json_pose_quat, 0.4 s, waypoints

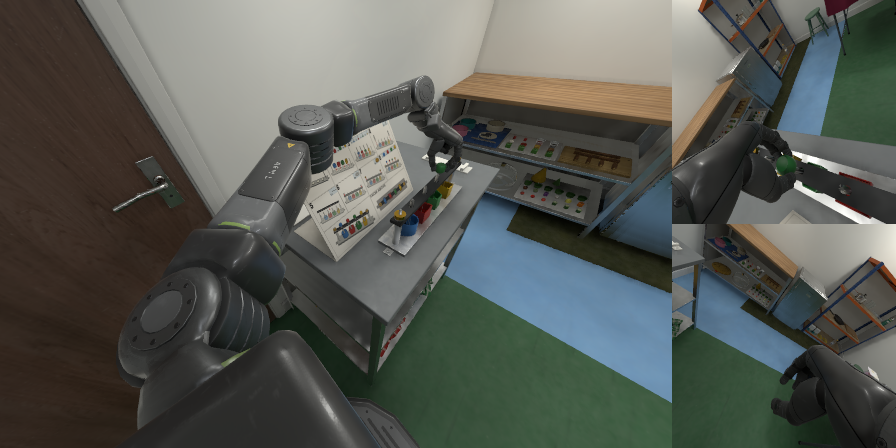R 475 -371 323, 0 0 -100, 100 0 0, 12, tips 14 28 125, 15 66 126, 6 43 74, -10 41 66, -22 39 60. L 685 333 157, 2 1 -100, -79 61 -1, 20, tips 14 -31 124, 24 -65 125, 6 -66 125, -10 -43 55, -22 -42 51. Base. Head 50 41. Camera 98 64 520, 42 58 -70, 76 -64 -8
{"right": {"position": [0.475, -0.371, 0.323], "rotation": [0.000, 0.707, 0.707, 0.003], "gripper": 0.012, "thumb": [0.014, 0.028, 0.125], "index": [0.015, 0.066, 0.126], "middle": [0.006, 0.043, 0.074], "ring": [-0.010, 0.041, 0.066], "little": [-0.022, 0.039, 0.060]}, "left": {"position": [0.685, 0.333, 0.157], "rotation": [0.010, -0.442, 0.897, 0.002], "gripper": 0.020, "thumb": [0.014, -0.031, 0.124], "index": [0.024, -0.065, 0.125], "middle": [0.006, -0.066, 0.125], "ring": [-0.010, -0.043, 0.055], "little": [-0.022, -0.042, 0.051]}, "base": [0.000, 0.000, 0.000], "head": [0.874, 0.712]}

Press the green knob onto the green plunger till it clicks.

{"right": {"position": [0.474, -0.370, 0.323], "rotation": [-0.002, 0.708, 0.706, 0.000], "thumb": [0.015, 0.028, 0.125], "little": [-0.021, 0.039, 0.059]}, "left": {"position": [0.681, 0.334, 0.141], "rotation": [0.009, -0.443, 0.896, 0.003], "gripper": 0.004, "thumb": [0.017, -0.057, 0.113], "index": [0.022, -0.052, 0.121], "middle": [0.006, -0.053, 0.119], "ring": [-0.010, -0.043, 0.056], "little": [-0.021, -0.041, 0.052]}, "head": [0.855, 0.711]}
